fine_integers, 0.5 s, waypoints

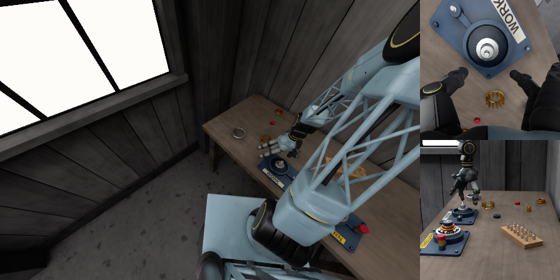R 472 -175 950, 0 1 -100, -2 100 1, 92, tips 0 -60 175, 30 124 158, 0 55 178, -30 125 157. Base. Camera 12 210 1689, 58 5 -81, 9 -100 0
47208,-17452,94951,337,-31374,-145,9172,0,-6010,17550,3034,12377,15790,0,5493,17801,-3034,12456,15716,0,0,0

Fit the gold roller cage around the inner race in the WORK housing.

63019,-14060,93940,1366,-31404,-28,8815,0,-5665,17557,3034,12481,15720,0,5477,17847,-3034,12382,15714,-4,0,2
